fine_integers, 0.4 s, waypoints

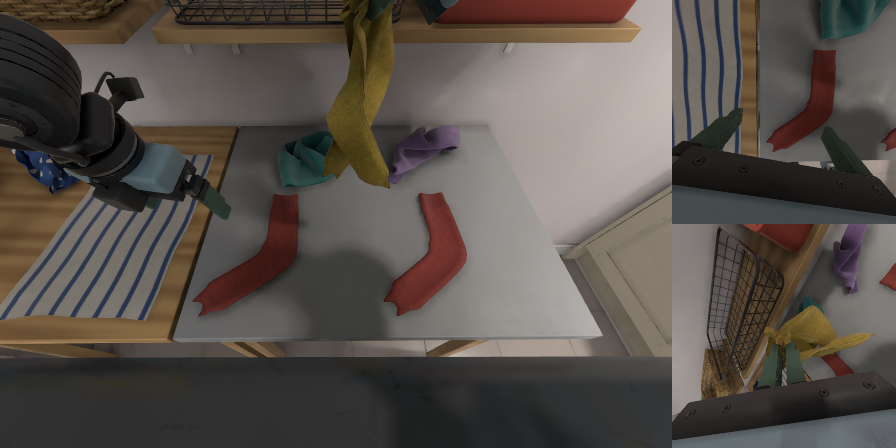R 512 -37 383, 71 22 -67, -42 -64 -65, 7. L 431 223 162, 23 -7 -97, -19 -98 3, 110. Base. Head 0 56. Camera 190 0 467, 56 0 -83, 0 -100 0
51181,-3666,38285,-23005,9279,-8581,740,43097,22336,16194,30601,-2811,3643,11000,0,0,0,-22,9747

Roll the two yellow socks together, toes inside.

52123,-3515,38001,-22550,11000,-9156,726,43777,19960,17102,29603,-4768,6237,11000,-21,-26,0,-33,9722
